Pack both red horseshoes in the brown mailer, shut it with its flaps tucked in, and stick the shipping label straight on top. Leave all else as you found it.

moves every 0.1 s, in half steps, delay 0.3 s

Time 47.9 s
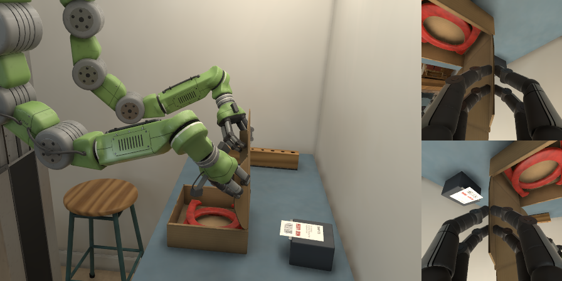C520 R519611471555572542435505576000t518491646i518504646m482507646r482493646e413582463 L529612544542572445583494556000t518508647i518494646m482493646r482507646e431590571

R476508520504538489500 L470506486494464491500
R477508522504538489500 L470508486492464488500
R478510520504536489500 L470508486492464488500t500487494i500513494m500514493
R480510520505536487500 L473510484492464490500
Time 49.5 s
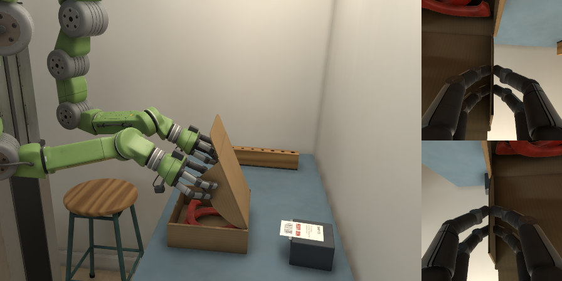C520 R501621482593533483518498598000t518491646i518505645m482508646r482494646e373592464 L510621538594533491508502600000t518507647i518494646m482493646r482507646e384597578

R479538504500500471500 L471544500495500473500
R481542504498500469500 L473548501496500471500
R481546502497502465500 L473554501494500466500
R485536505498502469500 L478544496494502470500
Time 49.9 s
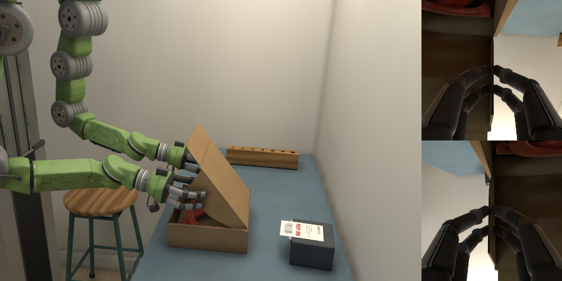C520 R497628483597515482518497598000t518491646i518505645m482507646r482494646e370596461 L505627538599514491508504600000t518507647i518494646m482493646r482507646e380597582

R495516505501500484500 L487526495
R500502502
L494506499
hold
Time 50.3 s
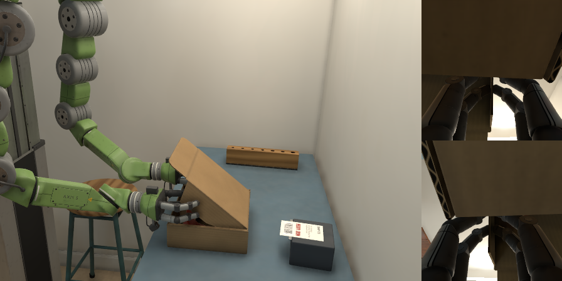C520 R493634484598495482518495598000t518491646i518505646m482507646r482493646e374599461 L502634538599495491510506599000t518507647i518493647m482493646r482507646e384599581

Rt501513494i499489495
Lt500493497i500507497m500507497r500492497
Lt500501500i500501500m500501500r500499500
L494504501i500499500m500499500r500501500
L494504501502498500500t500501500i500498500m500498500r500501500
R500500500500500500500 L481502502t500501499m500498499r500501499
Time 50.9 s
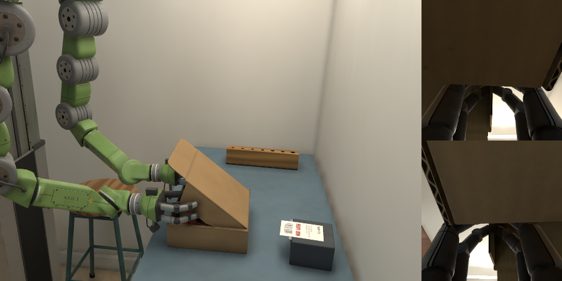C520 R493634484598495482518495598000t519491646i518505646m482507646r482493646e374599462 L501634538599495491510506599000t518508647i518493647m482493646r482508647e384599581

L456502504t500501499i500497500m500497500r500502499
L434502505t500507499i500491500m500492500r500508499
L428500504504500501500t500508499i500491500m500492501r500509499
L433494499511500506500t500505500r500507499
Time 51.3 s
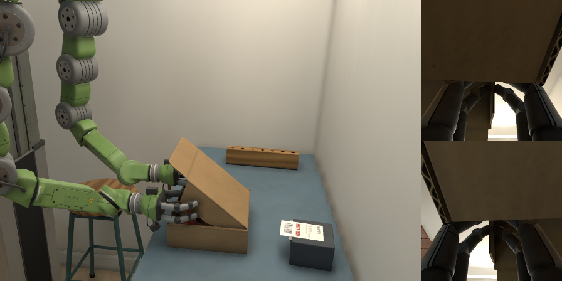C520 R494634484598495482518495598000t519492646i518505646m482507646r482493646e374599462 L498634538600495491509505599005t518512647i518491647m482491646r482511647e382598584

L440484494522500514500m500496500r500502500
L447474488529502518500m500498500r500499501
L452468484533502521500
L459464482532504523500t500506500i500494500m500494500r500504500
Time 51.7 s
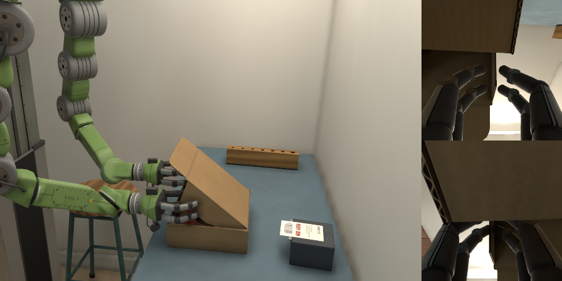C520 R494634484598495482518495598000t519492646i518505646m482507646r482493646e374599462 L484634539600499491509500600020t518519646i518483647m482484647r482520646e381593598

L465462479532504523500t500510500i500490500m500490500r500509500
L469458480533506521500
L471456480531508520500
L475456481530510522500
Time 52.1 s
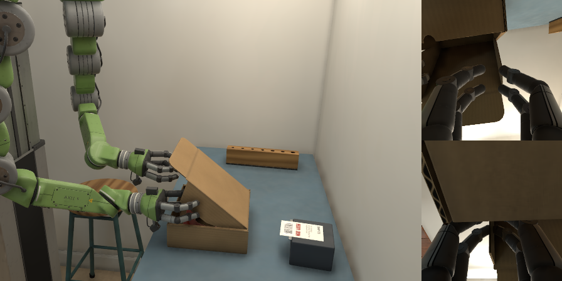C520 R494634484598495482518495598000t519492646i518505646m482507646r482493646e374599462 L474627536598517491513479597026t518522647i518479647m482479647r482521647e389589610

L479456482530510522500
L481454482531512520500
L483452482531514520500
L487452481531514520500
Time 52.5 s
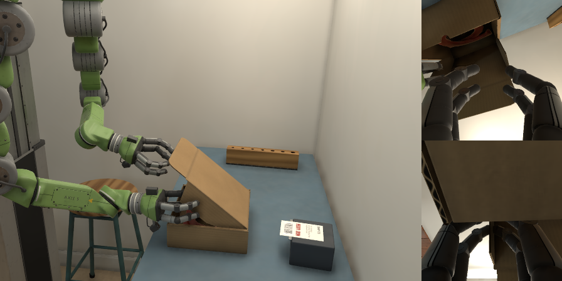C520 R494634484598495482518495598000t519492646i518505646m482507646r482493646e374599462 L468619532593534490524460589040t518528647i518472647m482472647r482528647e393588612

L493452482528514522500
Re500502500 L497452483526516522500e491504453
L499450484527518520500e492500447
Re502498500 L505450483527520520500e497504434
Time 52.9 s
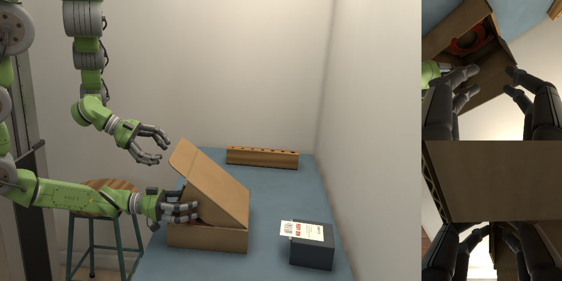C520 R494634484598495482518495598000t519492646i518505646m482507646r482493646e374599462 L465609528586550491539447575040t518528647i518472647m482472647r482528647e394590606

L512452482526520522500
L520456483526520522500
L526460483524522521500
L534466482524522521500
